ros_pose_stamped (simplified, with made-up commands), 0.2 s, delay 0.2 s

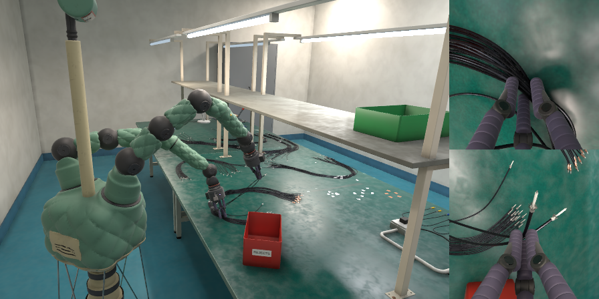R 571 -567 212, 35 -24 -91, 83 -37 42, 5. L 436 -423 17, -5 -34 -94, -79 59 -18, 17. Camera -936 -1028 807, 88 39 -28, 41 -91 2
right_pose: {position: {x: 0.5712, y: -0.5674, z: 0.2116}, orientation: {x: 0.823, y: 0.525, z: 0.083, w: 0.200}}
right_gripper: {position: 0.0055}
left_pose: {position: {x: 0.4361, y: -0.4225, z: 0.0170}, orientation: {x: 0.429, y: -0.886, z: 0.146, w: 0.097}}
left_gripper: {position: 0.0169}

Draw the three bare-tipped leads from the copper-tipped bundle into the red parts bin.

right_pose: {position: {x: 0.5429, y: -0.6176, z: 0.1999}, orientation: {x: 0.728, y: 0.630, z: 0.001, w: 0.269}}
right_gripper: {position: 0.0000}
left_pose: {position: {x: 0.4327, y: -0.4246, z: 0.0101}, orientation: {x: 0.428, y: -0.886, z: 0.146, w: 0.100}}
left_gripper: {position: 0.0004}
